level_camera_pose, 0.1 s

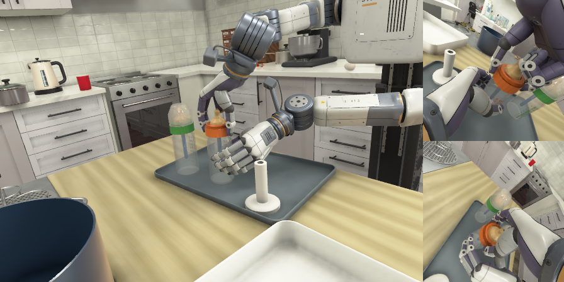R -5 195 639, -1 100 0, -70 0 71, 57, tips 15 10 125, 24 82 126, 7 82 126, -10 41 57, -22 42 52. L -3 262 639, -86 44 26, 29 1 96, 56, tips 15 -12 124, 21 -81 125, 4 -84 125, -12 -81 122, -27 -79 109. Camera 337, -4 33 94, 99 10 0
R499549410499600500430500571057t500500500i500500500m500500500r500500500l500500500 L499565410414544526529501596056t500500500i500500500m500500500r500500500l500500500

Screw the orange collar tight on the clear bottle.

R499549410500600500429500570043t500505499i499497500m500496499r500500501 L499566410414544526529501596041t500479497i500512499m500506499r500502500
